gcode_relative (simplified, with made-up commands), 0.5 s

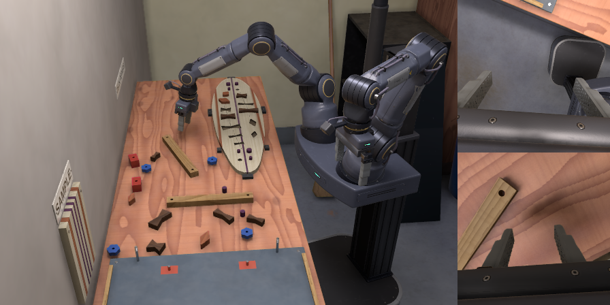R 556 -359 70, 13 -11 -99, -64 -77 0, 54. L 299 434 309, 0 0 -100, 0 -100 0, 110. Base. Camera 946 1376 1080, -26 -80 -54, -95 33 -2

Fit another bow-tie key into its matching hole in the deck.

T1 G91 G1 X95.7 Y69.4 Z-3.3 A0.9 B0.9 C-3.8 S54.1
